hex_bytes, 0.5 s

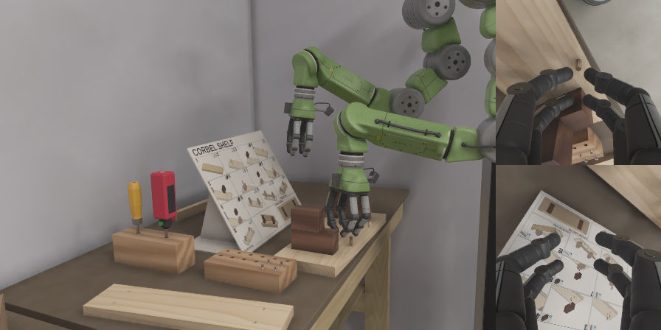R 138 200 1350, -14 99 -1, 9 0 -100, 39, tips 18 -28 147, 18 27 147, -18 27 147, -18 -27 147. L 219 350 1059, -9 99 -6, 50 0 -86, 11, tips 18 14 147, 18 -14 147, -18 -13 146, -18 13 147. Base. Camera 420, -1 17 98, 100 4 0

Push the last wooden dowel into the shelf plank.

800800800800800800B018008008008008008008008008008008008008097FA860800800800FED80079C7DA80088C7CE8008787CE8007807CD800800800
